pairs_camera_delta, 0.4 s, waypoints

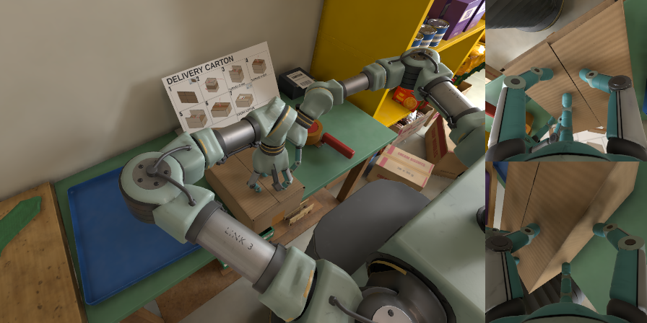R 94 3 822, -53 78 34, 61 8 79, 91, tips 0 -53 147, 47 27 147, -47 27 147. L 70 59 727, 1 63 78, -81 46 -36, 48, tips 0 32 146, 28 -15 146, -29 -14 146. Base. Camera 733, -2 -63 -78

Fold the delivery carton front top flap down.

R: position x=+18 y=-17 z=+0 rotation rx=+0.1 ry=+0.1 rz=-0.1 grip=+4 thumb thumb_x=+0 thumb_y=-2 thumb_z=+0 index index_x=+2 index_y=+1 index_z=+0 middle middle_x=-2 middle_y=+1 middle_z=+0 | L: position x=+1 y=+4 z=+5 rotation rx=-0.1 ry=+0.3 rz=-0.1 grip=+2 thumb thumb_x=+0 thumb_y=-2 thumb_z=+0 index index_x=+2 index_y=-3 index_z=+2 middle middle_x=+0 middle_y=-4 middle_z=+1 | base forward=+0 left=+0 turn_left=+0.0
